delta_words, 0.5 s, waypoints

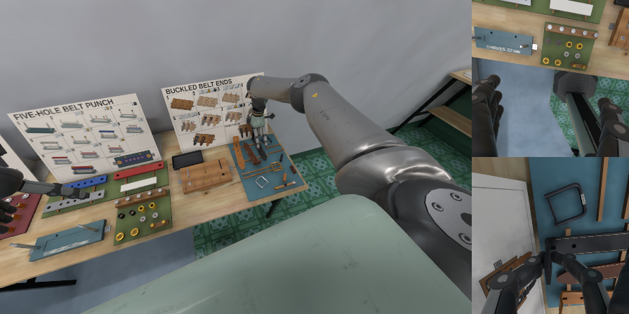R 112 655 629, 1 100 -3, 30 -4 -95, 0, tips 0 -10 144, 23 100 132, 0 7 146, -23 100 132. L -442 361 119, 0 100 0, 93 0 37, 126, tips 0 76 145, 23 -74 147, 0 -74 147, -23 -74 147. Base. Head -22 54. Camera 707, 0 81 59, 100 0 0

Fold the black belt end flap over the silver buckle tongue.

R right 1 up 22 near 1 cw 1t500518489i500489508m500469481r500489508 L left 1 B500500500 E501500
